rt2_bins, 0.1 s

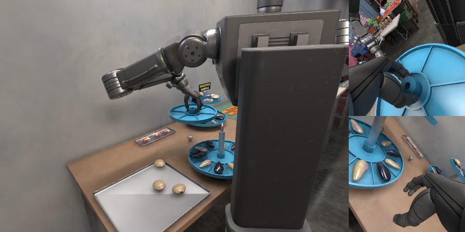R 352 -118 133, 0 0 -100, 43 90 0, 49, tips 13 9 104, 20 70 105, 5 70 105, -8 34 55, -18 33 50. L 319 211 262, 2 -1 -100, 27 96 0, 29, tips 12 -17 104, 19 -59 105, 4 -59 105, -8 -36 47, -18 -35 43. Base. Camera -565 217 566, 93 9 -35, 8 -100 -5

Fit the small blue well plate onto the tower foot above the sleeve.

0 128 128 128 128 128 128 100 128 128 128 128 128 128 128 128 128 128 128 128 128 128 128 118 112 132 128 128 112 211 128 128 128 128 128 128 128 128 128 128 128 128 128 128 128 128 128 128
